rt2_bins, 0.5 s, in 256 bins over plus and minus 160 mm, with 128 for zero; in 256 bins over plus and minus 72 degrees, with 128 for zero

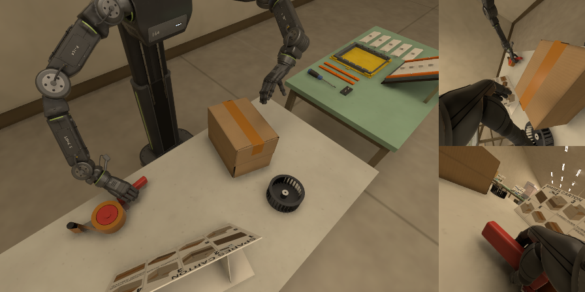R 424 -473 19, 15 26 -95, 92 31 23, 25, tips -7 17 101, 16 55 97, 3 54 100, -10 54 97, -20 54 89. L 628 78 316, 40 -14 -91, 33 94 0, 81, tips 13 10 103, 18 -89 104, 3 -90 105, -10 -90 102, -23 -85 87. Base. Camera 963 -576 893, -42 46 -78, 71 70 4

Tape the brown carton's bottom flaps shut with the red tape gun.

0 128 128 128 128 128 128 0 148 104 126 129 152 132 128 149 131 128 148 131 126 146 127 128 128 128 128 128 128 0 128 128 128 128 128 128 128 128 128 128 128 128 128 128 128 128 128 128
